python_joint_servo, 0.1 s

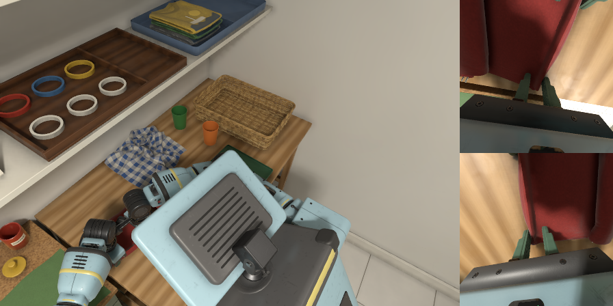R joints 124 13 -92 79 89 -87 -23, 569 -26 813, 2 0 -100, 100 -1 2, 24. L joints 122 23 -90 82 87 -88 -31, 587 103 813, 3 0 -100, -100 1 -3, 24. Torso joints 302. Base. Camera 74 288 1867, 33 -59 -74, -83 -56 7
right.servo_j([2.157, 0.220, -1.612, 1.371, 1.556, -1.515, -0.405])
right.gripper.move(0.024)
left.servo_j([2.130, 0.394, -1.571, 1.434, 1.518, -1.541, -0.541])
left.gripper.move(0.024)
torso.move(0.302)
base.move(0.000, 0.000, 0.000)

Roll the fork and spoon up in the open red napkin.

right.servo_j([2.152, 0.215, -1.615, 1.357, 1.551, -1.511, -0.414])
right.gripper.move(0.019)
left.servo_j([2.125, 0.391, -1.572, 1.420, 1.514, -1.535, -0.551])
left.gripper.move(0.019)
